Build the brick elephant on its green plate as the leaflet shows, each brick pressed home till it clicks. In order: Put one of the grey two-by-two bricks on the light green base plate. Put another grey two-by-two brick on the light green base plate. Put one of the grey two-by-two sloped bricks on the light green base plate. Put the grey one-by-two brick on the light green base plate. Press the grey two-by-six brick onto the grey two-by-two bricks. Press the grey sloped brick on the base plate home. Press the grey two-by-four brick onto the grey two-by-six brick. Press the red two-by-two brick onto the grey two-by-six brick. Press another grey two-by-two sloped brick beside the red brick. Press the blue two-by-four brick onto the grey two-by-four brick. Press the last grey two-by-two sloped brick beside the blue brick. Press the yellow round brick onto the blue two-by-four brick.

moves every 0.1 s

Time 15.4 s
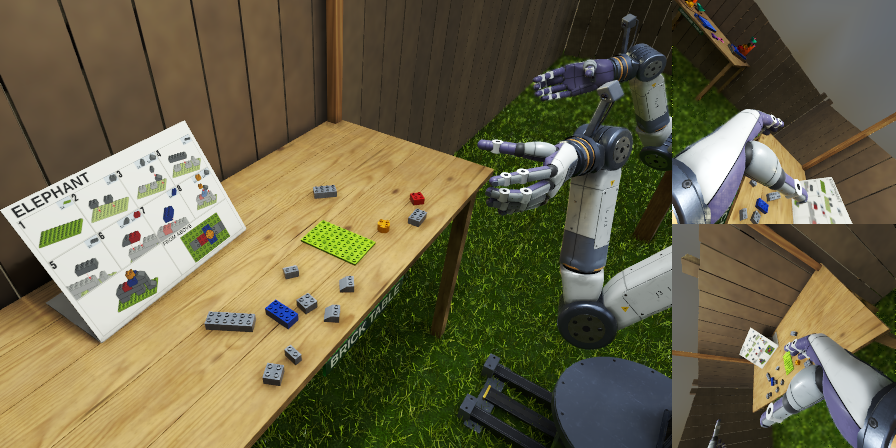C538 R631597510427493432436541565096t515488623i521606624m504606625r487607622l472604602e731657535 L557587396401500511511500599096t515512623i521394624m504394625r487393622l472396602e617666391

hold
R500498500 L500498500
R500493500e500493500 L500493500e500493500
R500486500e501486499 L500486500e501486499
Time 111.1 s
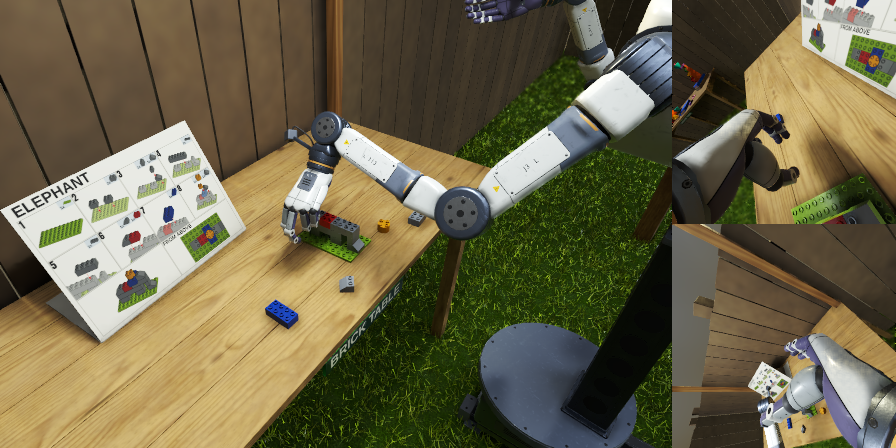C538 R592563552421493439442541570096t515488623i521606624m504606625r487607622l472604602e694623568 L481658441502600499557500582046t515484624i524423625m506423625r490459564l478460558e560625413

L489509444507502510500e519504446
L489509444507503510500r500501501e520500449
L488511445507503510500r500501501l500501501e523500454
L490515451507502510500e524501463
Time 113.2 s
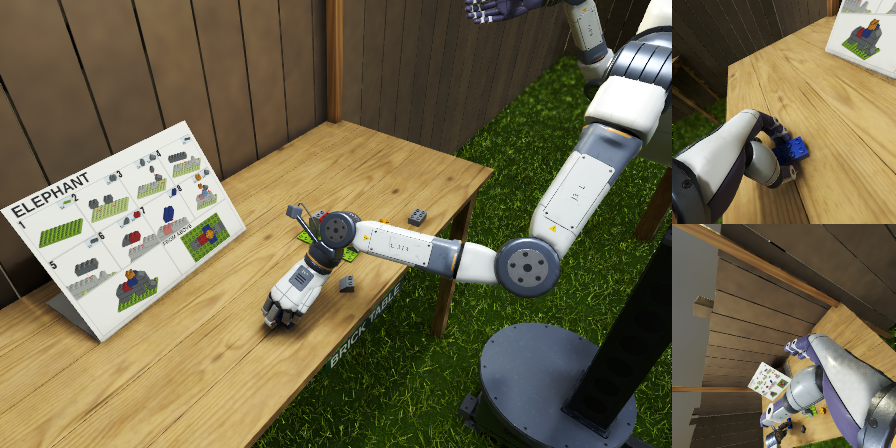C538 R592563552421493439442541570096t515488623i521606624m504606625r487607622l472604602e694623568 L472678404477596518562501578033t515477624i524430625m506430625r490460566l479461560e577629385

Lt500497500i500504500m500504500
Lt500497500i500504500m500504500
Lt500501500i500504500m500504500
Lt501494499i499502499m500502499l500500499
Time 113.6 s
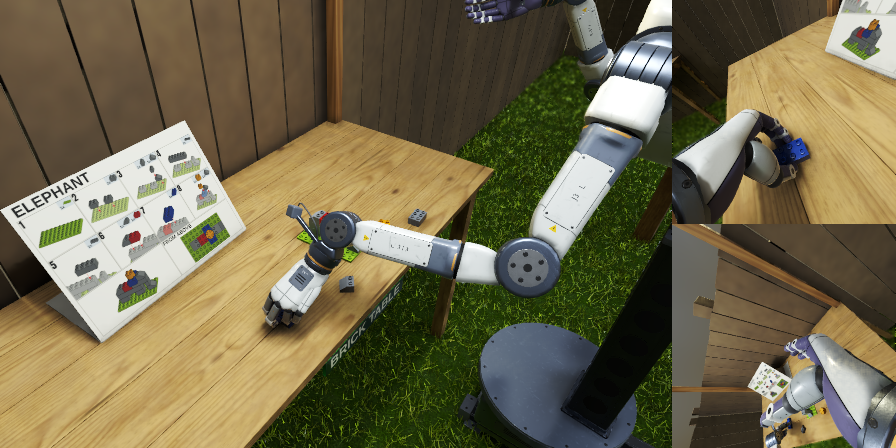C538 R592563552421493439442541570096t515488623i521606624m504606625r487607622l472604602e694623568 L472678404477596518562501578030t515478624i524433625m506433625r490460566l479461560e577629385

Lt502480495i499507498m500507497r500500498l500499498
Lt503468489i498512496m499512495r500500497l501500497
Lt503468488i498515495m499514494l501499497
Lt503468488i498517495m499516494r500500497
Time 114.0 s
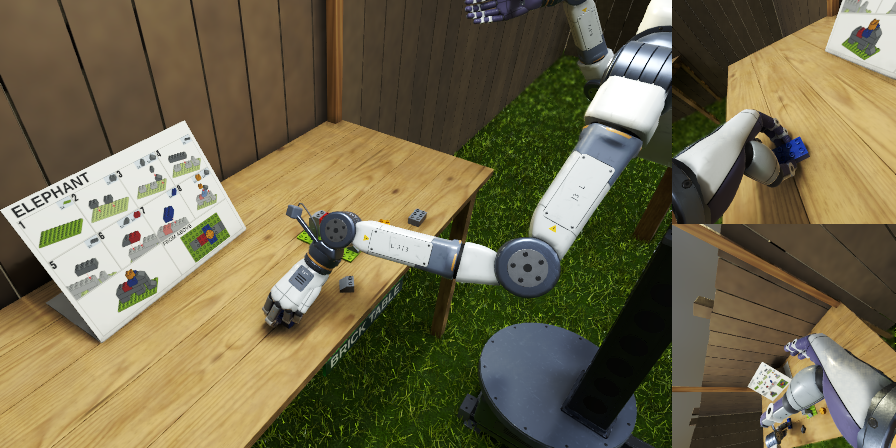C538 R592563552421493439442541570096t515488623i521606624m504606625r487607622l472604602e694623568 L472678404477596518562501578026t515474624i523433625m506433625r491460563l479461557e577629385

Lr500500497l501500498
L500498500l500500498
L501490502500502500500r500500497l500500498
L503481505500504500500
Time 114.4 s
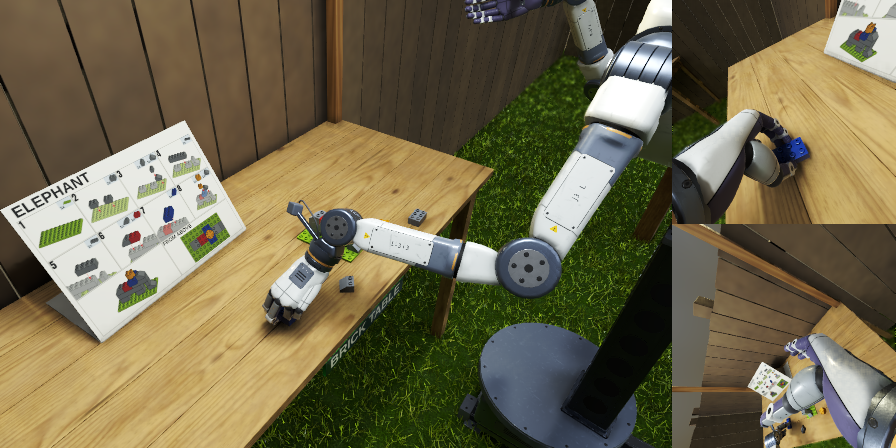C538 R592563552421493439442541570096t515488623i521606624m504606625r487607622l472604602e694623568 L472675404477596518564501577026t515474624i523433625m506434625r491460560l479460554e577629385

L505476510500510500500r499499497l500499498e502491484
L507476515500516500500
L510481520500520500500
L512486524500520500500r500499499l500499498
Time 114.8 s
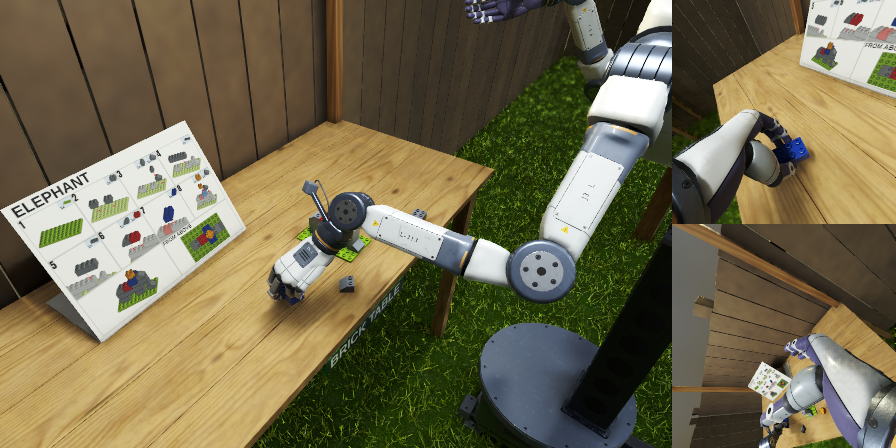C538 R592563552421493439442541570096t515488623i521606624m504606625r487607622l472604602e694623568 L476666412482596523580501560026t515474624i523433625m506434625r490459558l478459552e579625378

L512489527500520500500
L512490527501519500500
L513492527501519500500t502468488r500499499
L513492527500520500500
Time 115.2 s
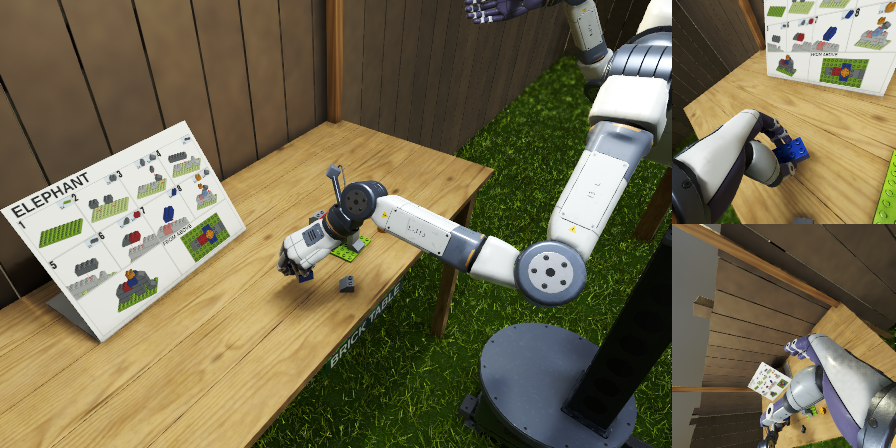C538 R592563552421493439442541570096t515488623i521606624m504606625r487607622l472604602e694623568 L482662423489596527594501535026t515474624i523433625m506434625r490458556l478458551e580622373

L512492527500520500500e497488490
L512492527501520500500e495487490
L513493527501520500500e495488492
L513493528501519500500e493489494
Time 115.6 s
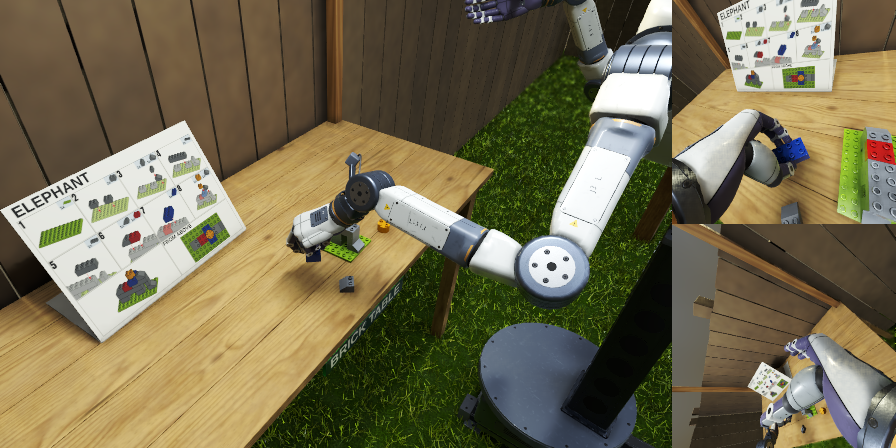C538 R592563552421493439442541570096t515488623i521606624m504606625r487607622l472604602e694623568 L487659435497596529600501506026t514474624i523434625m506433625r490458556l478458551e578618369

L513492528500519500500
L512492527500519501500
L512492528501520501500
L513493528501520500500
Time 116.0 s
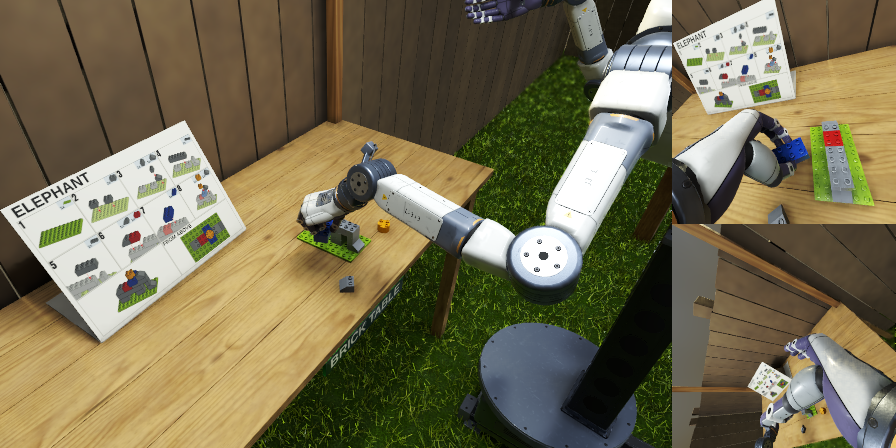C538 R592563552421493439442541570096t515488623i521606624m504606625r487607622l472604602e694623568 L493656447504596529597502478026t514474624i523434625m506433625r490458556l478458551e574613368

L513495528500519500500
L513498528500519500500
L512504527500519500500
L511508524501518500500
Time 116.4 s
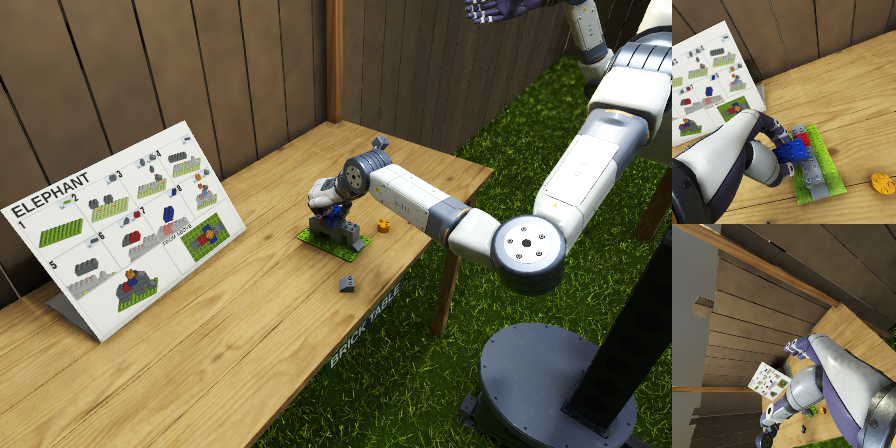C538 R592563552421493439442541570096t515488623i521606624m504606625r487607622l472604602e694623568 L499656459512596526587502452026t514474624i523434625m506433625r490458556l478458551e569610371

L508511518501513500500
L505511511500508500500
L503508506
L501505502
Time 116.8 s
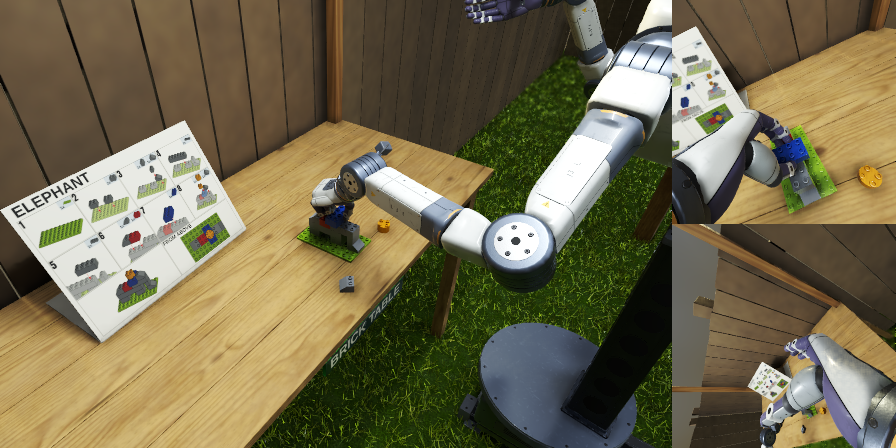C538 R592563552421493439442541570096t515488623i521606624m504606625r487607622l472604602e694623568 L501660463515596525582502443026t514474624i523434625m506433625r490458556l478458551e567612374

hold
hold
L500500500
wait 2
L500500499500499499500
L500500499500498498500
